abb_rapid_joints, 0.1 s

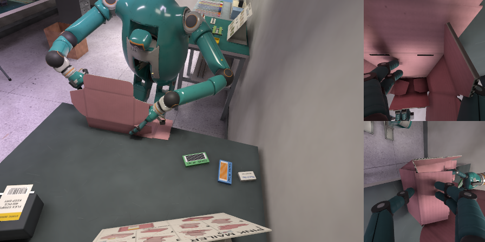R joints 51 38 -34 86 93 -81 -61, 465 -66 892, -14 67 -73, -14 72 68, 41, tips 0 -29 145, 12 28 146, -12 30 147. L joints 40 56 -44 97 88 -47 -135, 490 154 830, 27 -64 -72, 95 30 10, 93, tips 0 55 146, 12 -58 145, -12 -53 147. Torso joints 486. Base. Camera 1112 539 1558, -71 -18 -68, -35 93 12
T_ROB_R: MoveAbsJ [51.0,38.3,-34.4,85.7,93.1,-81.2,-61.3], vmax, fine, tool0;
T_ROB_R: g_MoveTo 40.9;
T_ROB_R: Set_thumb [0.0,-29.1,145.5];
T_ROB_R: Set_index [11.5,28.3,146.3];
T_ROB_R: Set_middle [-11.5,29.6,146.7];
T_ROB_L: MoveAbsJ [40.3,56.2,-44.3,97.0,87.9,-47.0,-135.3], vmax, fine, tool0;
T_ROB_L: g_MoveTo 93.0;
T_ROB_L: Set_thumb [0.0,54.8,145.6];
T_ROB_L: Set_index [11.5,-58.0,144.7];
T_ROB_L: Set_middle [-11.5,-52.7,147.0];
Set_torso [485.7];
Set_base [0.0,0.0,0.0];

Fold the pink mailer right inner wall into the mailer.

T_ROB_R: MoveAbsJ [51.5,38.6,-34.7,86.3,92.3,-81.2,-60.0], vmax, fine, tool0;
T_ROB_R: g_MoveTo 47.1;
T_ROB_R: Set_thumb [0.0,-34.0,145.5];
T_ROB_R: Set_index [11.5,33.3,147.3];
T_ROB_R: Set_middle [-11.5,33.6,146.7];
T_ROB_L: MoveAbsJ [39.7,55.9,-45.2,97.3,84.5,-45.2,-135.0], vmax, fine, tool0;
T_ROB_L: g_MoveTo 89.2;
T_ROB_L: Set_thumb [0.0,52.8,145.6];
T_ROB_L: Set_index [11.5,-52.3,146.7];
T_ROB_L: Set_middle [-11.5,-53.2,147.0];
Set_torso [484.7];
